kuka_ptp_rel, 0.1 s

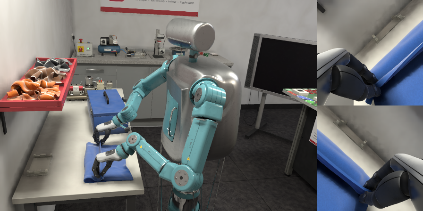R joints 41 43 -78 117 -8 -72 84, 452 -159 29, 27 0 -96, 96 -1 27, 0, tips 15 37 125, 20 52 126, 3 50 125. L joints 20 27 -54 114 -16 -73 61, 449 111 29, 27 0 -96, -96 1 -27, 0, tips 15 -39 125, 22 -53 126, 4 -52 126. Torso joints 387. Base. Camera 441 1133 768, -21 -91 -37, -98 20 6

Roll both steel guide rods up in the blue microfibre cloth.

; hold
